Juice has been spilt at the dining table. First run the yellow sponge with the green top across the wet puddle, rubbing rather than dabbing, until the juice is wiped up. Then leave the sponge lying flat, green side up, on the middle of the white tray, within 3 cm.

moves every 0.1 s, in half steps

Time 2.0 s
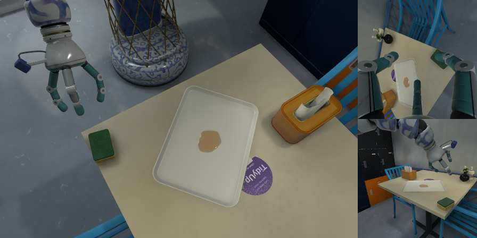C562 R446633330523573435475569568089t500446647i545526647m455526647e448580441

R501498504
hold
R498490499
R503498503
hold
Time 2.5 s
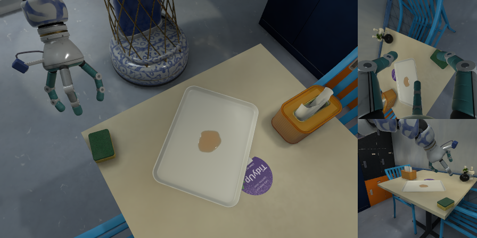C562 R445633330524572435475569568093t500445647i547527647m453527647e448585440

R506502502
R501512503e496518499
R499528502e497534497
R499546504e496552499
R499556502e496560501
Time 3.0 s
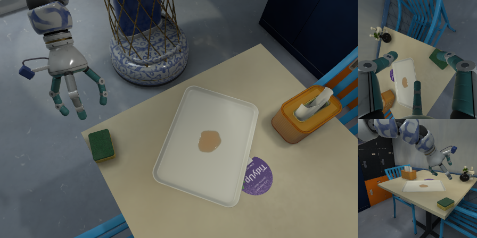C562 R446639330524573435475569568093t500445647i547527647m453527647e448590440

R501566503e494566500
R501566503e494566500
R501562503e494562500
R501554504e496556501
R501550503e496554499
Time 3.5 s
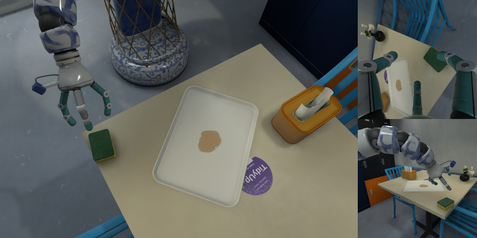C562 R446654330524572435475569568093t500445647i547527647m453527647e448604440

R501550503e496556499
R501548503e498556499
R501538503e501550498
R501522503
hold
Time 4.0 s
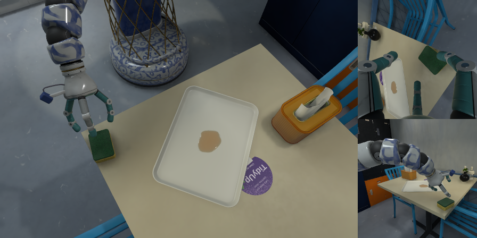C562 R446663330524572435475569568093t500445647i547527647m453527647e448615440

hold
hold
R502514494
R504530487
R507552477498502499500
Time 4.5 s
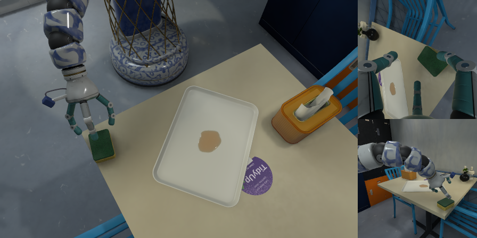C562 R447666329524573436475569568093t500445647i547527647m453527647e447616439

R507562473
R509570473
R507568479
R506558487
R502540492
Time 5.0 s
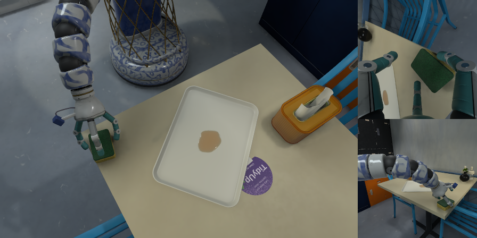C562 R448681323523572435475569568093t500445647i547527647m453527647e438621436

R501522498
hold
hold
hold
hold
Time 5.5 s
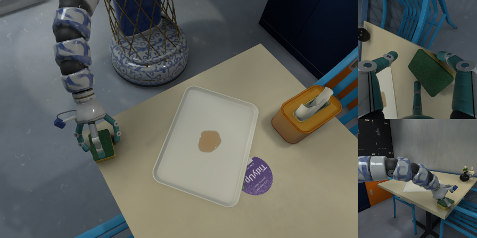C562 R448683323523572435476569568093t500445647i547527647m453527647e436622435

hold
hold
R501496504
hold
hold
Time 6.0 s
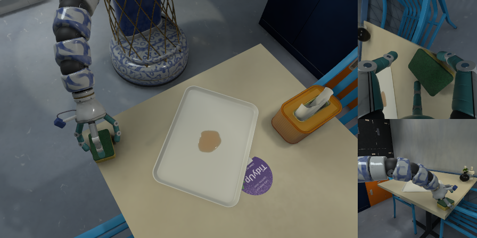C562 R448683323523572435476569568093t500445647i547527647m453527647e437622435

R501496503
hold
hold
Rt500515500i487493500m513493500
hold
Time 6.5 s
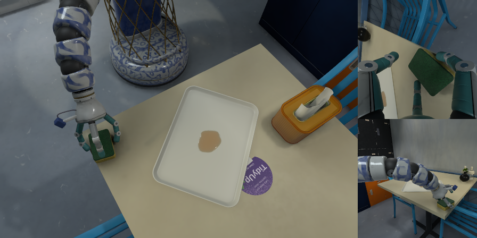C562 R448683323523572435476569568081t500452647i542524647m458524647e437622435

hold
Ri495497500
hold
hold
hold
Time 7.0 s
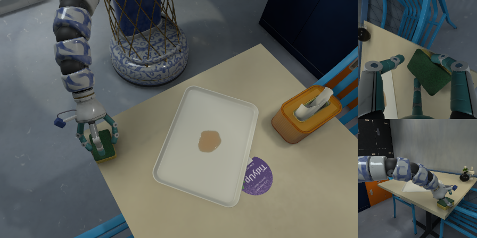C562 R448683323523572435476569568066t500460647i536520647m464521647e437622435

hold
hold
R508474502e499480497
R518450502
R548428501
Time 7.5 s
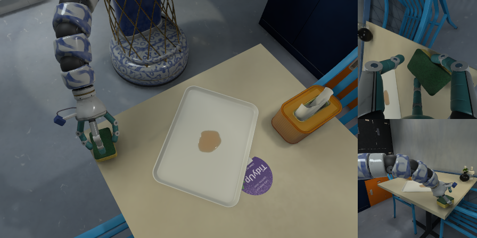C562 R451678323523572434476570568066t500460647i536520647m464521647e438620436

R582426501
R609436502
R621452502500500500500
R630468503
R634480502
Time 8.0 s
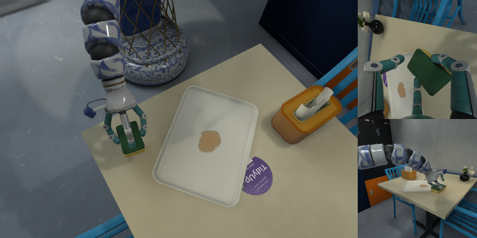C562 R475667323524572435476569568066t500460647i536520647m464521647e454613436

R637488501
R636498502
R635508504
R633516504
R628528502498498499500
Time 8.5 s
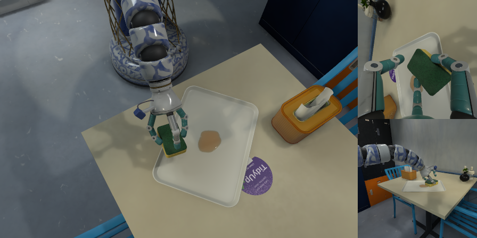C562 R506668323523572435475569568066t500460647i536520647m464521647e468611433

R613542501
R587550503
R556546504
R526530504
R511514506
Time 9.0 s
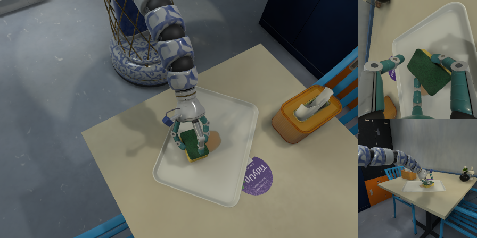C562 R521678323524572435475569567066t500460647i536520647m464521647e475613428

R501502503
hold
hold
hold
R508512501
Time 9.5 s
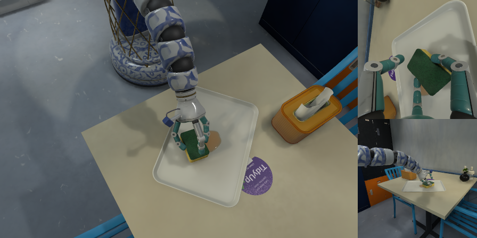C562 R521678323524572435475570567066t500460647i536520647m464521647e475613428

R517526499
R533526502
R544516508
R565506521
R578502532
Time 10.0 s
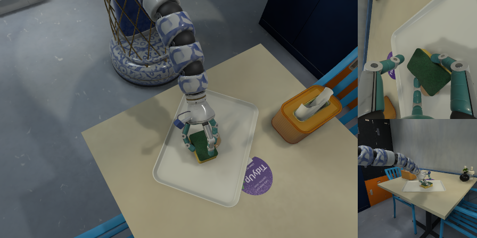C562 R530683325524572435475570567065t500460647i536520647m464520647e480614426

R586502545
R583500555
R564500557
R536496550m501500500
R496496532
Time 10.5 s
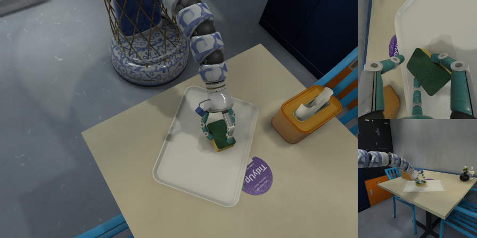C562 R544683336524572435475570567065t500460647i536519647m465520647e492618436

R459500516
R428498489
R416496468
R418498456
R430498450e445484444
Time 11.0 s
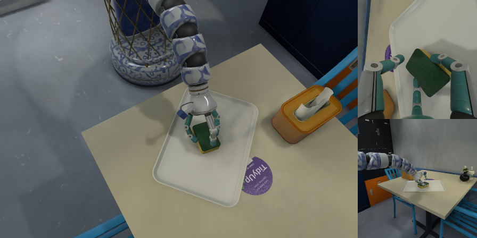C562 R529683331524572435475569567065t500460647i535519647m464519647e484619437

R462498454
R499498464
R542496488
R570496512
R586496532
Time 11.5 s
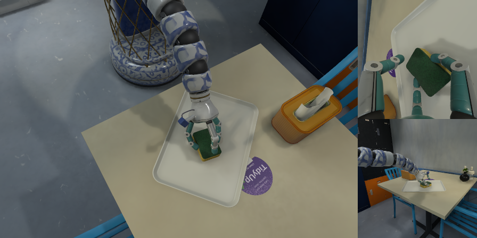C562 R534683327524572435475570567065t500460647i536519647m464519647e483615428

R591498544
R586498551
R577498555
R559496551
R540498545
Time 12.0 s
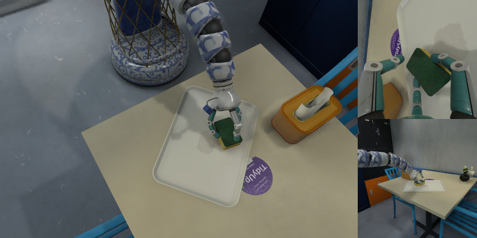C562 R550683337524572435475570567065t500460647i536519647m464519647e496618437

R520500530
hold
hold
hold
R479498493
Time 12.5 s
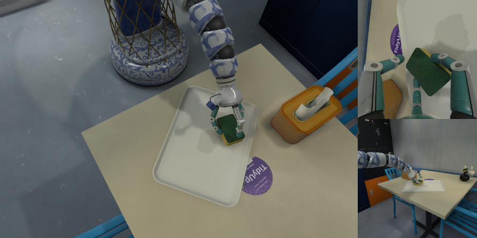C562 R552683340524572435475570567065t500460647i536519647m464519647e498619440

R458498482
R434496470e458504480
R425494465e449498475
R431492467e453498476
R444492473e461496479
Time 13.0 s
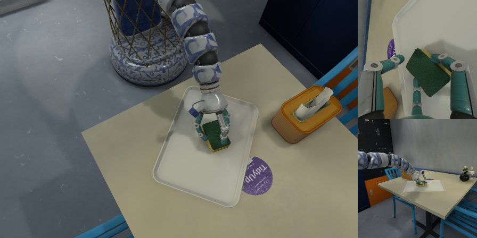C562 R538683333524572435475569567065t500460647i536519647m464519647e489619437

R465494484
hold
R496496501
hold
hold
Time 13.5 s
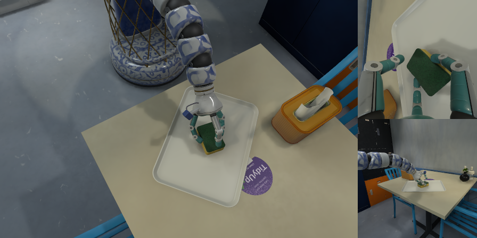C562 R535683331524572435475570567065t500460647i536520647m464520647e486619435

hold
Rt500494500i504503500m496503500
R502496501t500482500i517511499m484510499
R502494501t500471500i530519498m470519498
R502492501t500464500i535521498m466521498
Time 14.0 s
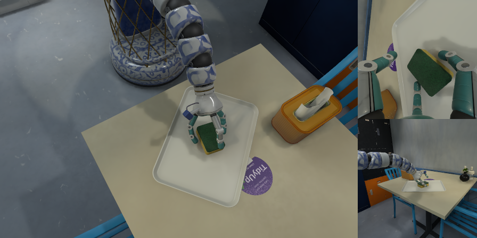C562 R535682331524572435475570567111t500439647i555532647m444532647e486619435

R502486501t500476500i523513499m477514499
R499476502i510505500m490505500
R498462508t500494499m500500501
R497446516i499499501
R494430530t500498499
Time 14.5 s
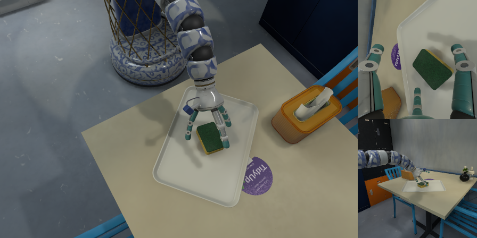C562 R535675332524572435475570567142t500417647i572541647m429541647e487617437

R489420541t500501500
R484416556i499500500
R478414560
R477430564
R480442561
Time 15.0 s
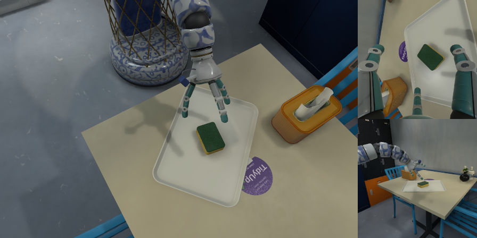C562 R530658345525572435475570567142t500418647i571541647m429541647e495614453

R484458549
R488468538
R494484523
Re507504504
R501496504
